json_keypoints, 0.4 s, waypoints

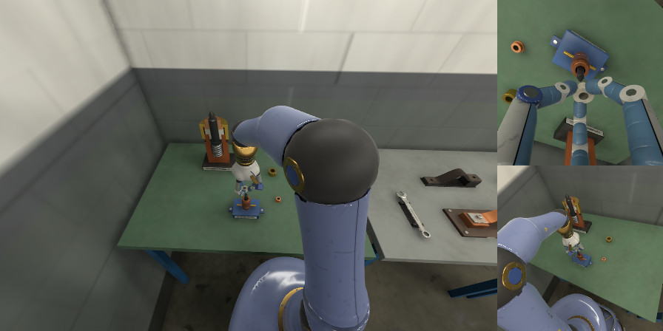R 432 182 159, 0 0 -100, 0 100 0, 17, tips 0 -13 145, 13 8 144, -19 11 146. Base. Camera 20 155 725, 68 3 -73, 4 -100 0
{"arm": {"points": [431.9, 182.4, 279.3, 432.2, 163.5, 159.4, 432.2, 200.6, 159.2], "thumb": [0.0, -12.5, 145.0], "index": [13.3, 8.1, 144.0], "middle": [-18.7, 10.6, 146.5]}, "base": [0.0, 0.0, 0.000]}

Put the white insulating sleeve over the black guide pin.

{"arm": {"points": [425.9, 172.4, 253.6, 431.5, 166.3, 133.4, 431.5, 188.4, 134.3], "thumb": [-1.0, -1.5, 139.0], "index": [-1.8, 4.6, 136.8], "middle": [2.7, -2.2, 133.9]}}
